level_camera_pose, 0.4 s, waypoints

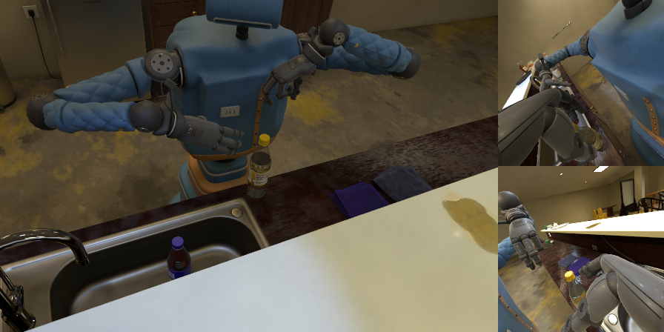R -9 649 764, 41 59 69, 86 0 -51, 95, tips 17 -9 123, 29 101 125, 6 103 124, -18 103 122. L 152 609 883, 0 100 1, 94 0 34, 61, tips 17 -8 124, 27 -85 125, 6 -85 124, -13 -40 66. Camera 923, 7 71 70, 100 -10 0
R498662441541559569586500449095t500500500i500500500m500500500r500500500 L538652471500600501594500534061t500500500i500500500m500500500r500500500

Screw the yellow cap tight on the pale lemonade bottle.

done
